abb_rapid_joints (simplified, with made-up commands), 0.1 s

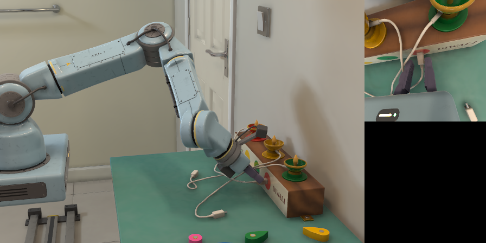R joints -10 71 -64 105 104 81 46, 643 -253 52, 73 1 -68, 1 -100 0, 24. Torso joints 523. Camera 277 -1261 533, 17 94 -31, 98 -18 -1
MoveAbsJ [-9.6,70.6,-63.6,104.6,104.3,81.0,46.0], v10, fine, tool0;
g_MoveTo 24.2;
Set_torso [523.0];

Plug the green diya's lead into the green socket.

MoveAbsJ [-9.4,66.6,-64.0,108.5,100.0,83.6,41.7], v200, fine, tool0;
